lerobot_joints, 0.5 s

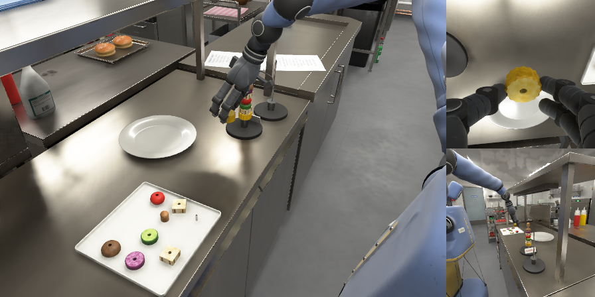R joints 135 35 -106 121 -68 18 76, 677 -55 1060, 31 19 -93, -26 96 10, 40, tips 0 -29 180, 15 32 182, -15 36 178. Torso joints 480. Base. Camera 55 542 1552, 59 -55 -59, -68 -74 1
{"j1.pos": 134.6, "j2.pos": 34.9, "j3.pos": -105.7, "j4.pos": 121.2, "j5.pos": -67.5, "j6.pos": 18.1, "j7.pos": 76.2, "grip.pos": 27, "thumb_x.pos": 0.0, "thumb_y.pos": -28.7, "thumb_z.pos": 180.2, "index_x.pos": 15.2, "index_y.pos": 32.5, "index_z.pos": 181.7, "middle_x.pos": -15.2, "middle_y.pos": 35.8, "middle_z.pos": 177.9, "t1.pos": 480.1, "forward.pos": 0.0, "left.pos": 0.0, "turn_left.pos": 0.0}

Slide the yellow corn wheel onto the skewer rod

{"j1.pos": 139.3, "j2.pos": 45.3, "j3.pos": -108.1, "j4.pos": 120.4, "j5.pos": -72.4, "j6.pos": 23.0, "j7.pos": 64.5, "grip.pos": 17, "thumb_x.pos": 0.0, "thumb_y.pos": -25.3, "thumb_z.pos": 179.5, "index_x.pos": 15.2, "index_y.pos": 27.3, "index_z.pos": 180.6, "middle_x.pos": -15.2, "middle_y.pos": 35.6, "middle_z.pos": 177.9, "t1.pos": 480.6, "forward.pos": 0.1, "left.pos": 0.1, "turn_left.pos": 0.0}
